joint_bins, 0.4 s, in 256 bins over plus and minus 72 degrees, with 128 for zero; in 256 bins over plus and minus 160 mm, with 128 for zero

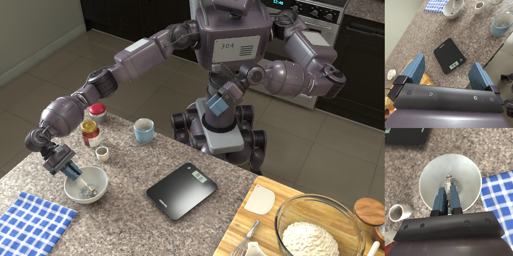R joints 42 70 -6 36 -67 89 -87, 621 -692 1002, 48 61 -63, 78 -62 -1, 9. L joints 90 27 -54 101 -112 55 161, 572 -195 1191, 26 -80 -55, -84 10 -54, 94. Torso joints 218. Camera 1520 -473 2044, -70 15 -70, 20 98 1

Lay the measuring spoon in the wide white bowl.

127 127 128 127 128 127 126 0 128 128 128 128 128 128 128 255 128
